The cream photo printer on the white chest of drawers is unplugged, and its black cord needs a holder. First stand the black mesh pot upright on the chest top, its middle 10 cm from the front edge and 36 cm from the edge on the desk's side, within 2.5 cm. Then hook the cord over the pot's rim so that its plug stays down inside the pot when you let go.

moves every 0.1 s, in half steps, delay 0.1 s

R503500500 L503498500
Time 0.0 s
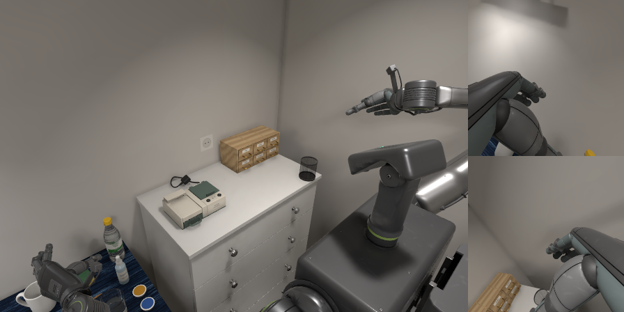C529 R609588488440556558569500572114t518487647i525624648m505625649r485625645l467623622e705573427 L380665394484536592595532504114t518513647i525376648m505376649r485375645l467377622e437676267

R503494500 L503492500
R503482500e500482500 L503480500e499484502
R504462498e498464499 L503460500e500464500
R504444498e500448497 L502442497e500446500
R504436498e499438492 L504432498e497436500
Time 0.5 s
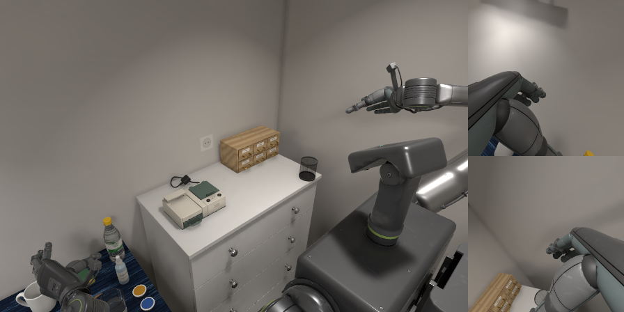C529 R609586488440556558569500572114t518487647i525624648m505625649r485625645l467623622e705571426 L380663394484536592595531504114t518513647i525376648m505376649r485375645l467377622e437674267

R504434498e497438490 L504432498e497436500
R503440500e498440496 L503438500e499442502
R503442500e500444500 L501442498e499446502
R503450500e501446506 L501448498e502452501
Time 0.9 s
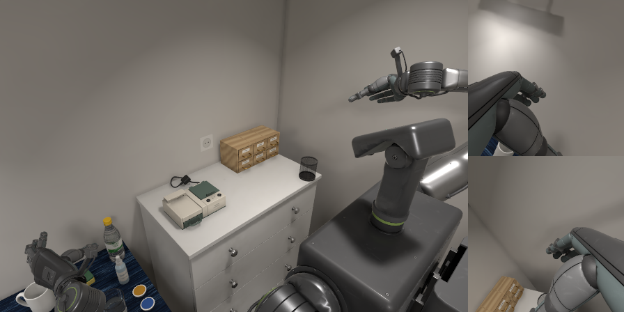C529 R609575488440556558569500572114t518487647i525624648m505625649r485625645l467623622e705561425 L380652394484536592595532504114t518513647i525376648m505376649r485375645l467377622e437663267

R503460500e502454514 L503458500e505464504
hold
hold
hold
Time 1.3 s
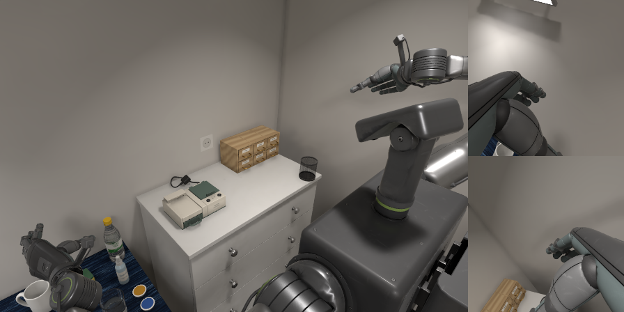C529 R609568488440556558569500572114t518487647i525624648m505625649r485625645l467623622e705553427 L380645394484536592595532504114t518513647i525376648m505376649r485375645l467377622e437656267

hold
hold
R504492498499494504500t500501500i500499500m500499500r500499500
R504488498498488506500t500504501i500496501m500496500r500496500l500497502
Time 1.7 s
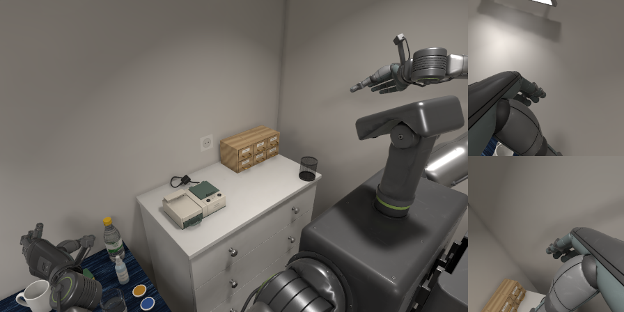C529 R609568488440556558569500572114t518487647i525624648m505625649r485625645l467623622e705553427 L380645394484536592595532504114t518513647i525376648m505376649r485375645l467377622e437656267

R500486497495480509500t500507502i500496501r500495500
R496486499494476508500t500517503i500491502m500493500r500497500
R488486499494476508500t500501500i500499500m500498500
R482488497494478505500
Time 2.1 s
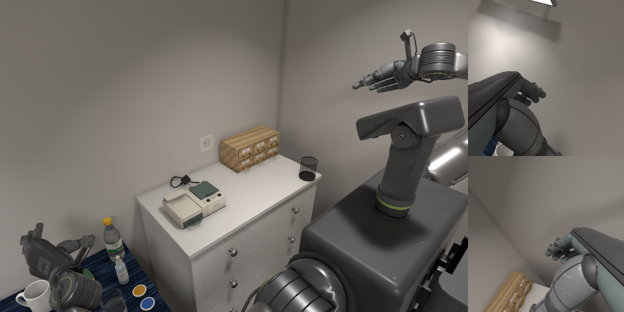C529 R608566487432554550561505579101t518499650i525617650m505619649r485621645l467620624e707563442 L381645394484536592595532504114t518513647i525376648m505376649r485375645l467377622e437656267

R481490495496480505500
R480492493496482505500e445552637
R475492493498480503500e426552652
R462498501495476504500e448528594
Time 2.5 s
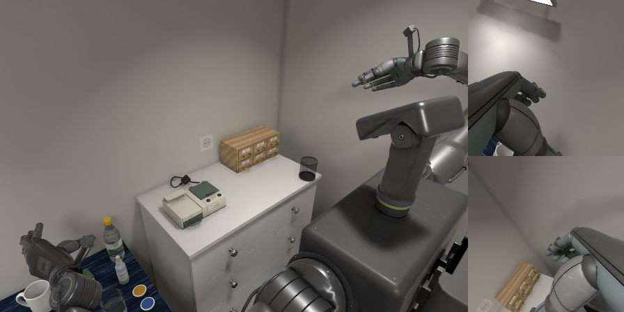C529 R604564486425553540552508585110t518492648i525620649m505619649r485621645l467620624e703572461 L380645394484536592595532504114t518513647i525376648m505376649r485375645l467377622e437656267

R448500503493472502500e468516551
R444506505493476502500e458520558
R447510507495480504500e434528586
R447516513495484504500e419532599
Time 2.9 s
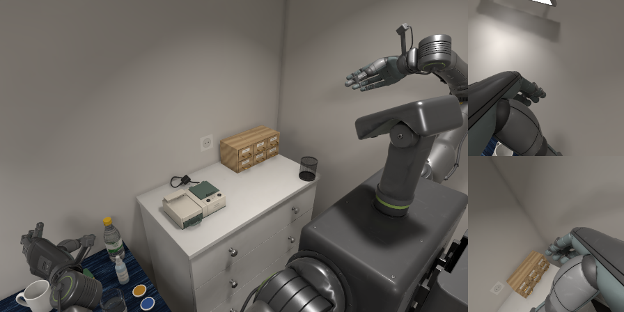C529 R596565486420553527539512591110t518492648i525620649m505619649r485621645l467620624e696576474 L381645395484536592595532504114t518513647i525376648m505376649r485375645l467377622e437656267

R443524525493488502500e421538590 L500500500
R437540540492490501500e423546584
R432560556490494500500
R435582568490496497500
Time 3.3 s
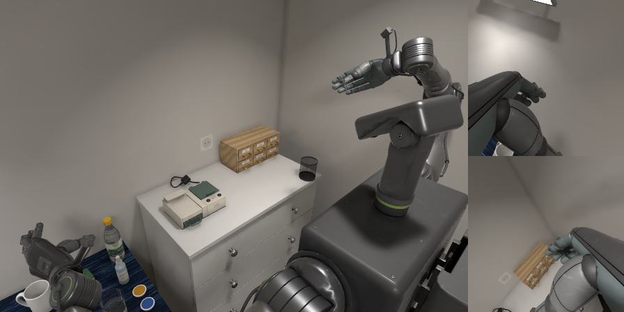C529 R586570491418554519532516593110t518492648i525620649m505619649r485621645l467620624e683582489 L380645395484536592595531504114t518513647i525376648m505376649r485375645l467377622e437656267

R445594579492500494500
R457604583495502491500
R469610582497504488500
R482614579498506486500
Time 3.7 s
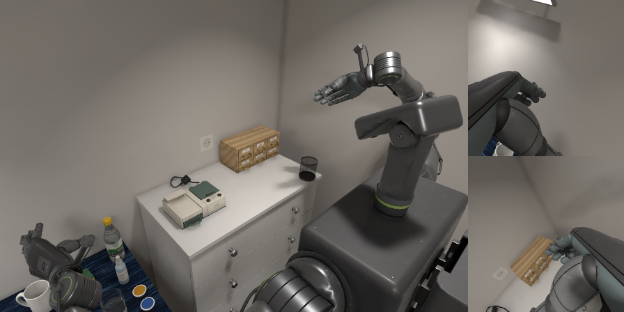C529 R576585503420557516532519593110t518492648i525620649m505619649r485621645l467620624e674594499 L380645395484536592595532504114t518513647i525376648m505376649r485375645l467377622e437656266

R492618577499506484500
R500620573501508483500
R506622570503508482500
R513624565503510482500
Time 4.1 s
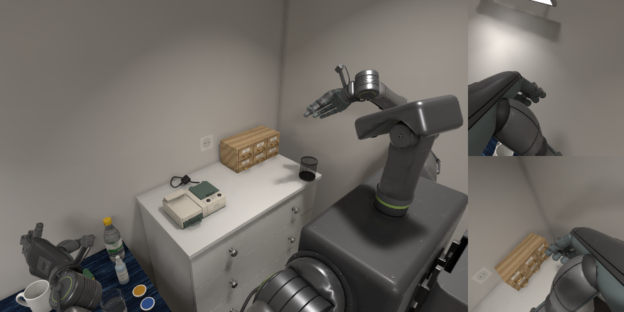C529 R574604516425564517536517592110t518492648i525620649m505619649r485621645l467620624e672609503 L380645394484536592595532504114t518513647i525376648m505376649r485375645l467377622e437656266

R520626563503512482500
R525628559503514482500
R529628558502514484500
R533628556503514487500
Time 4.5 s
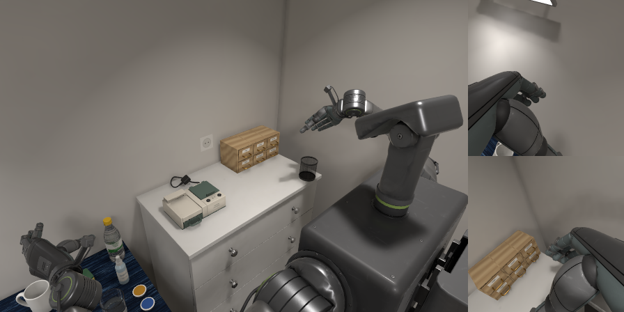C529 R576625527433571522542512590110t518492648i525620649m505619649r485621645l467620624e673626502 L380645394484536592595532504114t518513647i525376648m505376649r485375645l467377622e437656266

R539626555503516490500
R544624554503516490500
R550622553503514492500
R554618551503512490500
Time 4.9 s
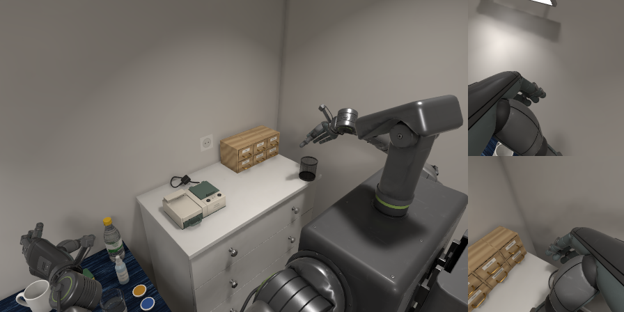C529 R582646536439574528550509586110t518492648i525620649m505619649r485621645l467620624e675644498 L380645394484536592595532504114t518513647i525376648m505376649r485375645l467377622e437656266

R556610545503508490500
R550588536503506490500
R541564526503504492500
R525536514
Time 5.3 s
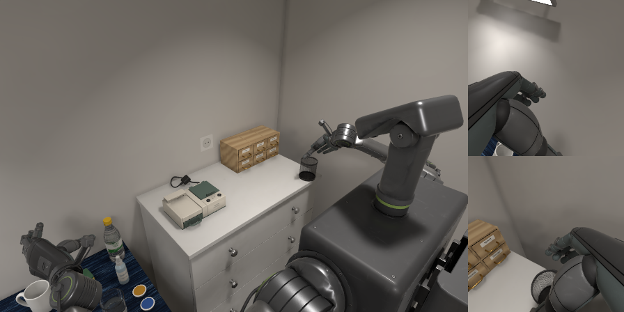C529 R590664544444577531553505584110t518492648i525620649m505619649r485621645l467620624e682655489 L380645395484536592595532504114t518513647i525376648m505376649r485375645l467377622e437656266

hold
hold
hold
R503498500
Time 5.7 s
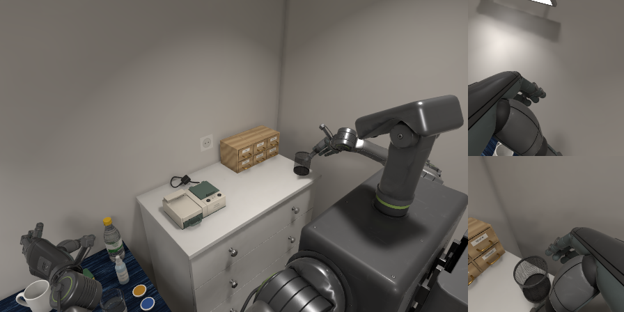C529 R592667545445577532554504584110t518492648i525620649m505619649r485621645l467620624e684657487 L380645395484536592595532504114t518513647i525376648m505376649r485375645l467377622e437656266

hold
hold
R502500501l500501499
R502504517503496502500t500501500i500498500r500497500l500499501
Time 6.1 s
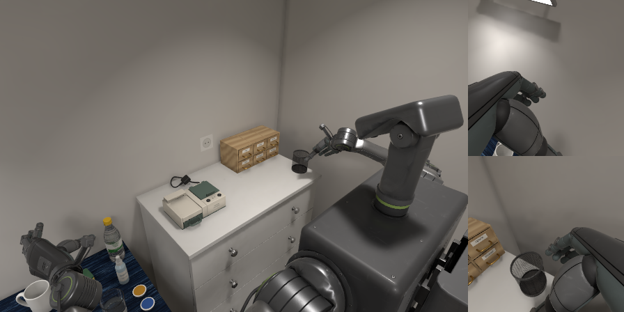C529 R592667545445577532554504584110t518492648i525620649m505619649r485621645l467620624e684657487 L380645395484536592595532504114t518513647i525376648m505376649r485375645l467377622e437656266

R502512537505494504500t500507502i500496501m500498500l500498501
R498526564510488507500t500502500i500499500m500499500r500499500l500502499
R494540584513486510500t500504501i500499500m500499500r500499500l500501500
R483554578511488509500t500511501i500495501m500497500l500498501
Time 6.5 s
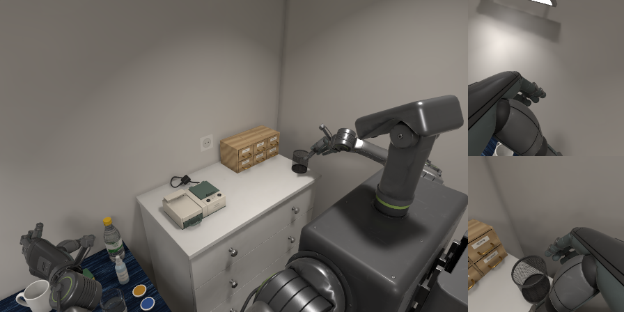C529 R592670552442575532551502586104t518496649i525617650m505618649r485618645l466620624e685657485 L380645394484536592595532504114t518513647i525376648m505376649r485375645l467377622e437656266

R474562561t500498499i500500499m500499500l500501499
R466560537505498504500t500501500i500499500m500499500l500501500
R467552523t500493498i500503499l500501500
R476534512
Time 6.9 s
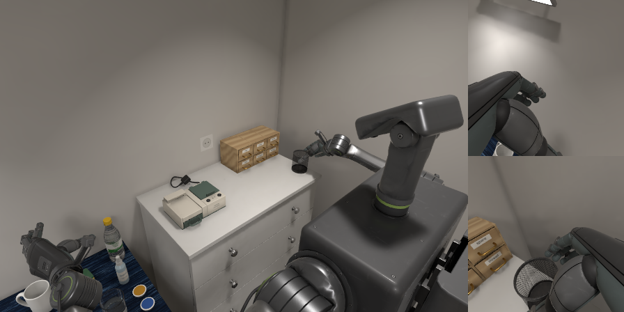C529 R587679562439572532547501588100t518498649i525616649m505617649r485618645l467619625e680669483 L380645395484536592595532504114t518513647i525376648m505376649r485375645l467377622e437656266

hold
hold
hold
hold
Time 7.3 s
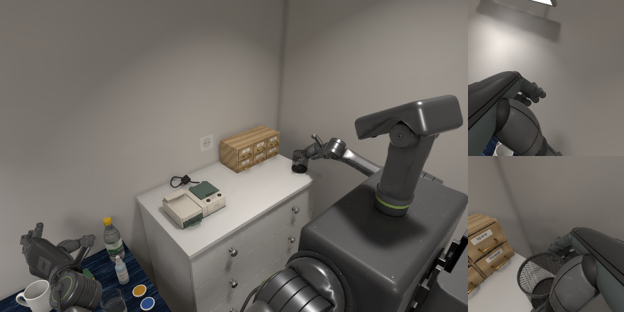C529 R585682563438572533547500588104t518495648i525617649m505617649r485618645l467616626e675676482 L380645395484536592595532504114t518513647i525376648m505376649r485375645l467377622e437656266

hold
L501498498
hold
R504496498
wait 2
R502498497
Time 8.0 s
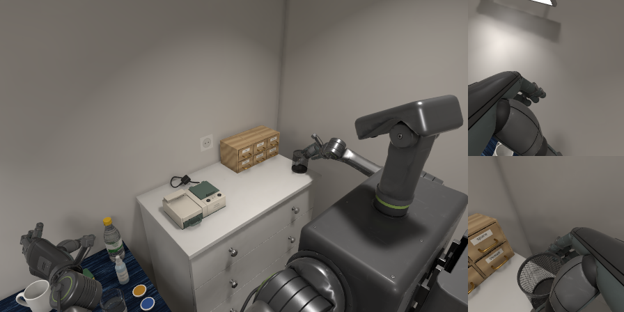C529 R585682563438572533547500588104t518495648i525617649m505617649r485618645l467616626e675675482 L380645395484536592595532504114t518513647i525376648m505376649r485375645l467377622e437656266

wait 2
Rt500505500i500496500m500497500r500496500l500496502
Rt500509500i500493500m500493500r500493500l500494503
Rt500511500i500490500m500490500r500490500l500491503
Rt500511500i500490500m500489500r500490500l500491502
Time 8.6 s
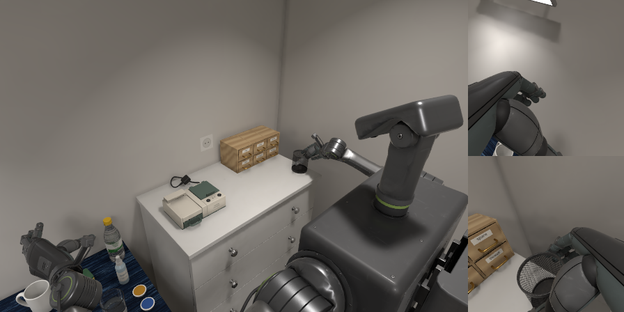C529 R585682563438572533547500588096t518500648i525613649m505614649r485614645l467612628e676675482 L380645395484536592595532504114t518513647i525376648m505376649r485375645l467377622e437656267

Rt500511500i500489500m500489500r500489500l500492501
Rt500505500i500489500m500489500r500489500l500494500
Rt500499500i500495500m499500500r500495500l500495500
Rt500505500i500500501m500501500r500497500l500499500
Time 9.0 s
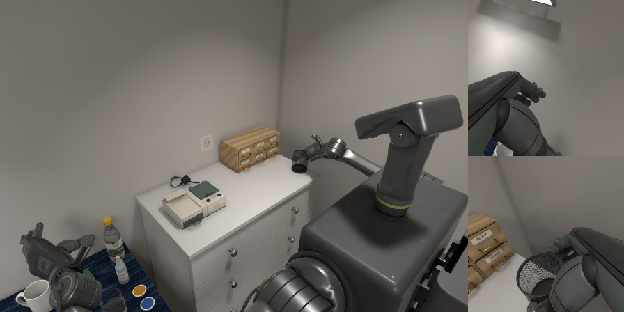C529 R585682563438572533547500588074t518509648i525601649m505602649r485600645l467601630e676675482 L380645395484536592595532504114t518513647i525376648m505376649r485375645l467377622e437656267

Rt500512500i500499500m500501500
Rt500516500i500497500m500497500
R496492495t500512500i500494500
R487482485t500512499i500492499m500494499r500499500l500499500
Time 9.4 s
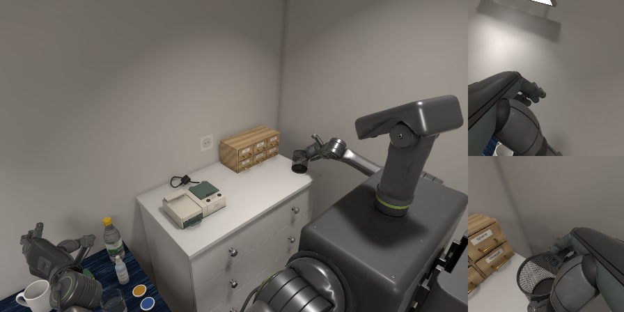C529 R585682563438572533547500588074t518511648i525602649m505603649r485597645l467600630e676675482 L380645395484536592595532504114t518513647i525376648m505376649r485375645l467377622e437656267

R468470470500498500500
R447458451500494500500t501511499
R426456436500486500500i500493500
R413466423500476500500
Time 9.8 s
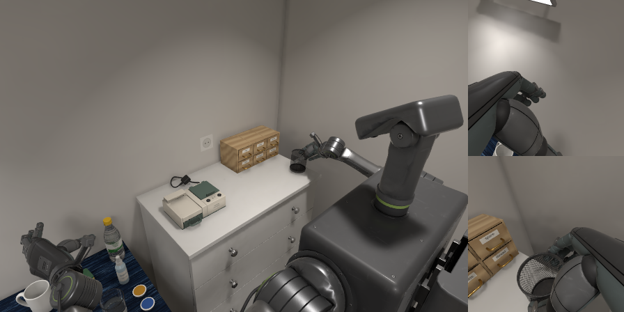C529 R581679559438572532546500589073t518511648i525601649m504603649r485597645l467599630e672677483 L380645395484536592595532504114t518513647i525376648m505376649r485375645l467377622e437656267

R405480417500466500500
R402492414500460500500
R402496414500458500500
R399496415500456500500
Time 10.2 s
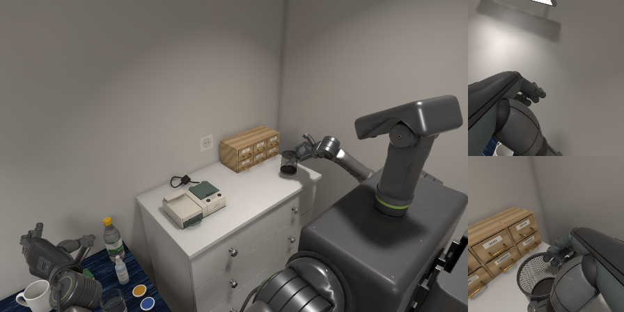C529 R566675546434572522532500595073t518511648i525601649m504603649r485597645l467599630e661684484 L380645395484536592595532504114t518513647i525376648m505376649r485375645l467377622e437656267

R399496415499456502500
R397498414499456502500
R397498414499456502500
R399498415500458500500
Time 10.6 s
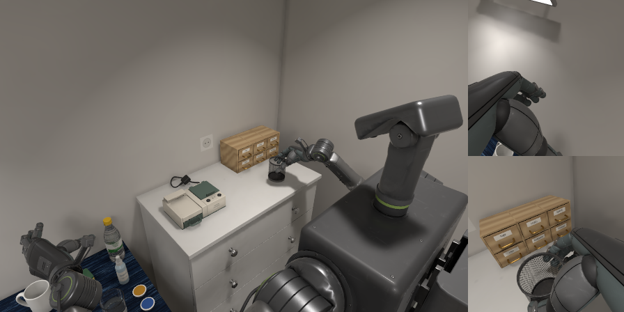C529 R549675532431572505508500600073t518511648i525601649m504603649r485597645l467599630e647692482 L380645395484536592595532504114t518513647i525376648m505376649r485375645l467377622e437656266

R399496415500458500500
R399498415500458500500
R397498414499456502500
R397498414499456502500
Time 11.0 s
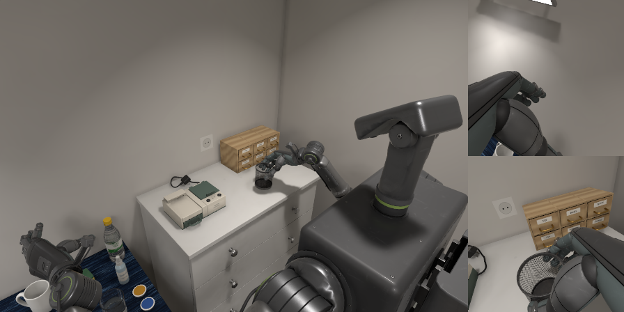C529 R531675517432572489484500599073t518511648i525601649m504603649r485597645l467599630e629699478 L380645395484536592595532504114t518513647i525376648m505376649r485375645l467377622e437656266

R404504421499460502500
R417518431500466500500
R441532449500474500500
R466540469
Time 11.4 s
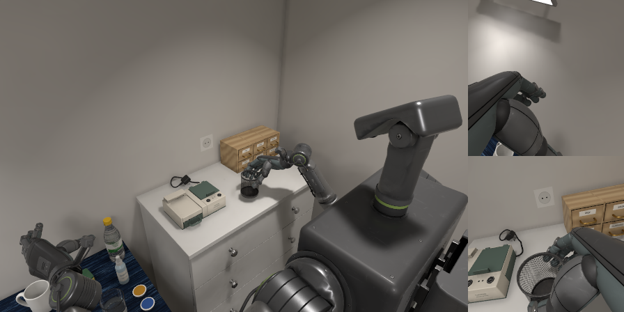C529 R515676503436572473462501593073t518511648i525601649m504603649r485597645l467599630e610704472 L380645394484536592595531504114t518513647i525376648m505376649r485375645l467377622e437656266

R488536486
hold
hold
hold
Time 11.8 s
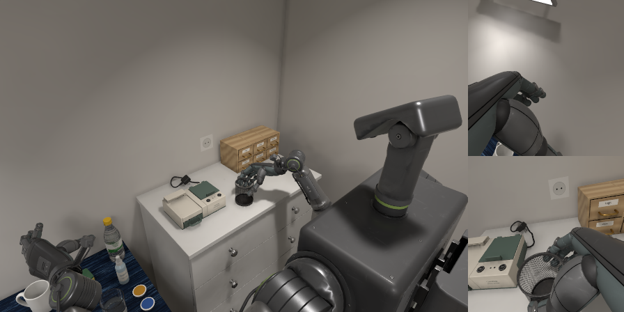C529 R511682499438572469456501590073t518511648i525601649m504603649r485597645l467599630e606708465 L380645394484536592595532504114t518513647i525376648m505376649r485375645l467377622e437656266

hold
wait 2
R506498502t502512500i499493500
hold
hold
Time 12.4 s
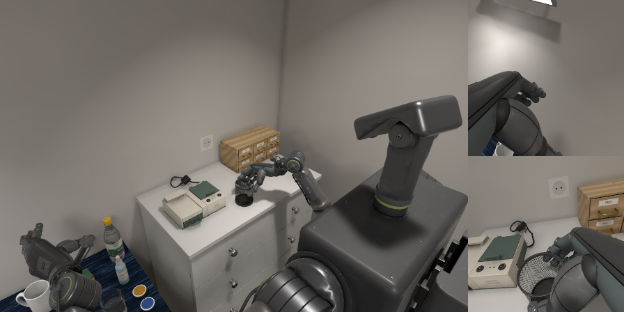C529 R511682499438572469456501590073t518511648i525601649m504603649r485597645l467599630e607708465 L380645394484536592595531504114t518513647i525376648m505376649r485375645l467377622e437656266

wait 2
Rt500506500i500496500m500498500
R504496501t499500500i500499500m500499500
R506492499t500499500i500501500m500501500r500501500l500501500
R507490500
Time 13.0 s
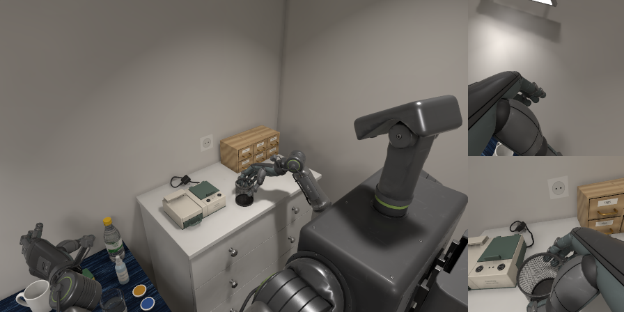C529 R511682499438572469456501590075t518510648i524602649m504603649r485597645l467599630e607708465 L380645394484536592595531504114t518513647i525376648m505376649r485375645l467377622e437656266

R507484500t501500500i500502500m500502500r500502500l500502500
R509474505t501499500r500502500l500502500
R511452509t500495500i500505500m500505500r500506500l500504500
R512430514t500491500i500508500m500508500r500512500l501506500
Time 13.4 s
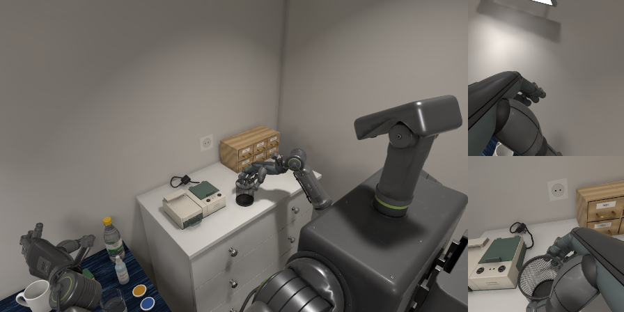C529 R512680500438572469456500590078t519509648i524604649m504605649r485599645l467602630e607707467 L380645394484536592595531504114t518513647i525376648m505376649r485375645l467377622e437656266

R503414522t499489500i500510500m500510500r500515500l501509498
R492412527t499490500i500509500m501510500r500513500l500509497
R485424526m501505500r500508500l499509496
R485444519
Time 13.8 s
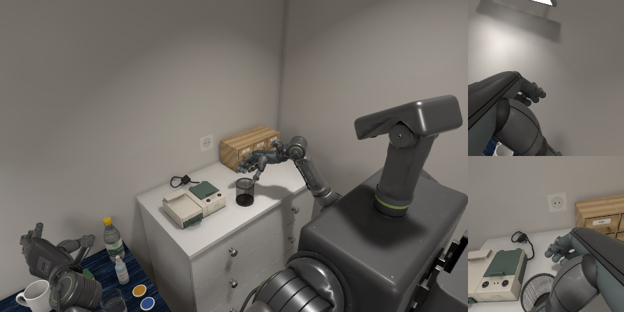C529 R511667503438572469456500590102t518496648i525616649m505617649r485615645l468610628e607698478 L380645394484536592595532504114t518513647i525376648m505376649r485375645l467377622e437656266

R491466511
hold
hold
hold
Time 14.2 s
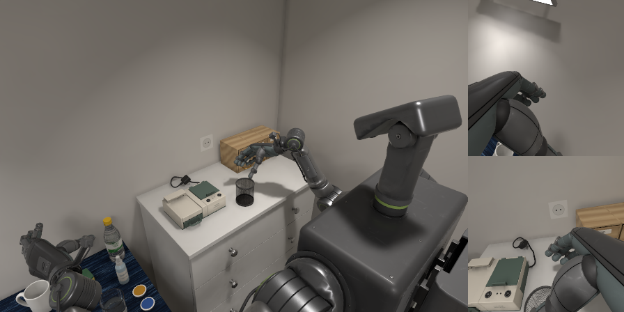C529 R509661505438572469456501590105t518495648i525617649m505617649r485617645l467614627e603692483 L380645394484536592595531504114t518513647i525376648m505376649r485375645l467377622e437656266

R503498500
hold
Rm500498500
Rt500498500i498502500m500483498r500491500l500502499
Rt500496500i496505500m500451480r500459491l502479504
Rt500494499i494506499m501444457r502435464l506444491
Rt500495499m503457444r503444444l508433461
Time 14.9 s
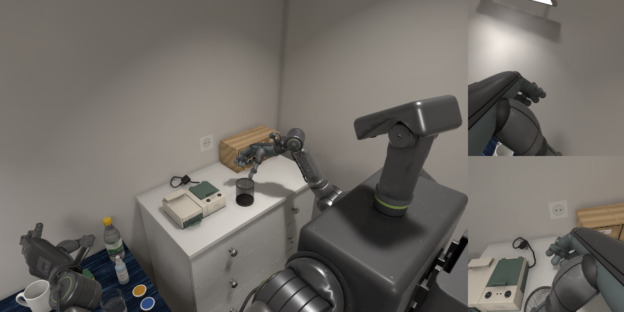C529 R509661505438572469456500590097t518492648i523620649m505595645r485602644l468610629e603692483 L380645394484536592595531504114t518513647i525376648m505376649r485375645l467377622e437656266

Rr502473446l506458444
Rm501495482r501495470l501490457
Rm500499495l499502480
Rr500501497l500502494
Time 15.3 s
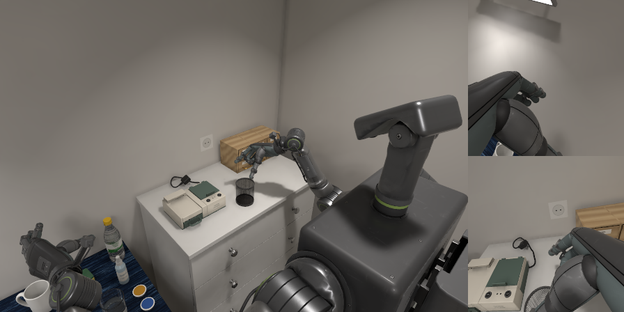C529 R509661505438572469456500590083t518488647i518624648m508552590r488547582l475545578e603692483 L380645394484536592595531504114t518513647i525376648m505376649r485375645l467377622e437656266

R496500505t500506501i499497501r500500498l501500497
R482500514499498502500t500510501i499493501l501500498
R457504530497496500500t500512501i500491501
R432510546497492500500t500511500i500490500
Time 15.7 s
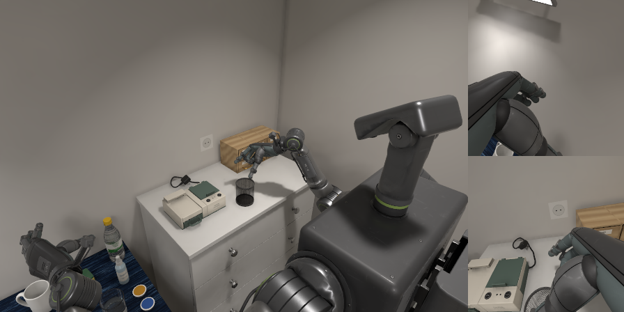C529 R508661506438572469456501590075t518493648i517620649m507552588r488548579l475547572e603692483 L380645394484536592595532504114t518513647i525376648m505376649r485375645l467377622e437656266

R409518556495490496500t500511500i500491500
R393528561495488494500t500511500i500490500
R384532562496490489500t500511500i500490500
R381534560498490486500t500511500i500489500
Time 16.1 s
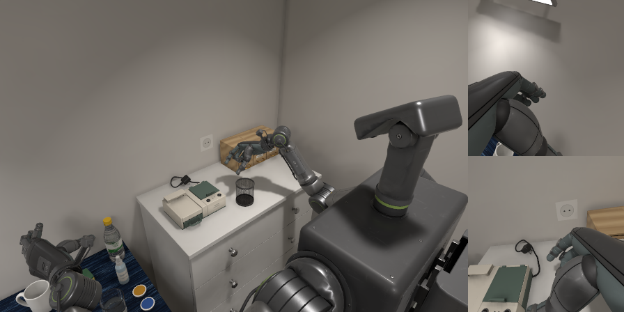C529 R495664514441572463451504587055t518507648i518607649m507552588r488547579l475547571e592688484 L380645394484536592595531504114t518513647i525376648m505376649r485375645l467377622e437656266

R379532559502492484500t500510500i500489500
R381530557508494483500t500509500i500489500
R381528557512496484500t500500499i500498500
R384526552517496485500t501505499i501493499m500500498r500501498l500500498
